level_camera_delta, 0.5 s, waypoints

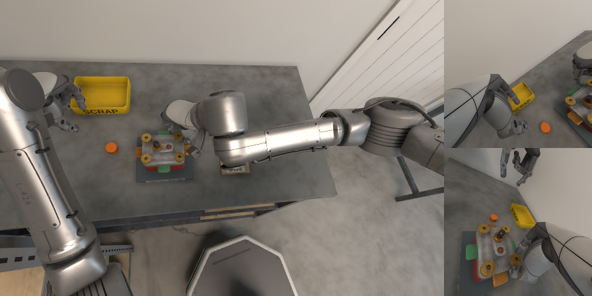R -38 550 273, 0 100 -1, -81 1 59, 16, tips 15 28 134, 16 74 135, 7 47 80, -11 44 71. L -254 459 260, 11 99 1, 0 1 -100, 23, tips 14 -23 134, 16 -78 135, 7 -47 80, -11 -44 71. Base. Camera 1506, 14 91 40, 99 -15 0

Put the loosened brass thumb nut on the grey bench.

R500500499500500500484t501510498i501489498m500500498r500500499 L500500500500500501501t500500500i500500500m500500500r500499500 B500500500
